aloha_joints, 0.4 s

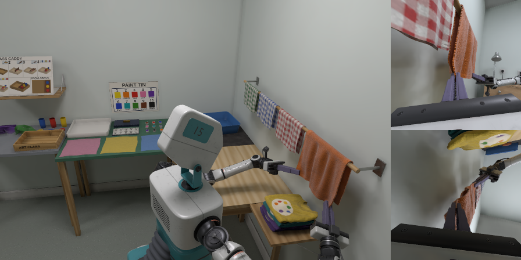R joints 116 86 -127 106 48 34 -124, 559 -307 259, 73 64 25, -69 68 26, 5. L joints 60 5 -29 57 123 -56 -60, 636 -85 265, 15 -96 25, -96 -9 26, 3. Torso joints 209. Base. Camera -377 -773 1024, 46 77 -44, 86 -50 2
[1.043, 0.093, -0.501, 1.001, 2.153, -0.978, -1.041, 0.03, 2.017, 1.505, -2.223, 1.848, 0.838, 0.595, -2.158, 0.04, 0.209, 0.000, 0.000, 0.000]

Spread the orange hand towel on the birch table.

[1.043, 0.093, -0.501, 1.001, 2.152, -0.978, -1.041, 0.04, 2.017, 1.505, -2.223, 1.847, 0.838, 0.596, -2.158, 0.05, 0.209, 0.000, 0.000, 0.000]
